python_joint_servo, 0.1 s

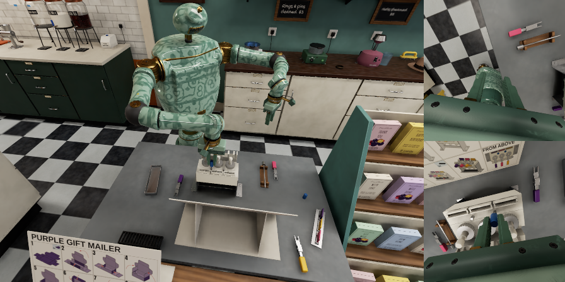R joints 87 37 -88 88 -129 105 63, 519 -205 200, -1 0 -100, -71 -70 1, 15. L joints 91 41 -89 97 122 -109 -75, 491 199 237, 0 -1 -100, 25 -97 0, 34. Torso joints 385. Base. Camera 1007 -582 858, -60 46 -66, 61 80 1
right.servo_j([1.516, 0.652, -1.540, 1.530, -2.255, 1.835, 1.093])
right.gripper.move(0.015)
left.servo_j([1.594, 0.708, -1.545, 1.685, 2.136, -1.895, -1.301])
left.gripper.move(0.034)
torso.move(0.385)
base.move(0.000, 0.000, 0.000)

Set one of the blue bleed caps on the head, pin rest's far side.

right.servo_j([1.509, 0.658, -1.534, 1.519, -2.237, 1.829, 1.069])
right.gripper.move(0.008)
